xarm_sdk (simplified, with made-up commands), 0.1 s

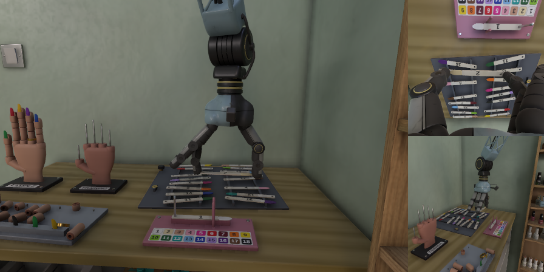R 421 -557 102, 0 1 -100, 29 96 1, 121, tips 0 -72 179, 30 125 157, 0 73 179, -30 125 157. Base. Camera -134 -397 284, 97 -18 -18, -18 -98 0
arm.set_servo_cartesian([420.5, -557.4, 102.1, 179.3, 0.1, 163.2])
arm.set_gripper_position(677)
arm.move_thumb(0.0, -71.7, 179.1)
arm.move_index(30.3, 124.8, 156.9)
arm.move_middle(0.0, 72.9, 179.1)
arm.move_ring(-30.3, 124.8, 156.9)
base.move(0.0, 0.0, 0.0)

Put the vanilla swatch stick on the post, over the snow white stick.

arm.set_servo_cartesian([379.4, -520.3, 105.7, 178.8, -0.5, 164.3])
arm.set_gripper_position(593)
arm.move_thumb(0.0, -67.0, 179.9)
arm.move_index(30.3, 125.9, 155.8)
arm.move_middle(0.0, 67.5, 180.0)
arm.move_ring(-30.3, 125.9, 155.8)
base.move(-0.1, 0.0, 0.0)
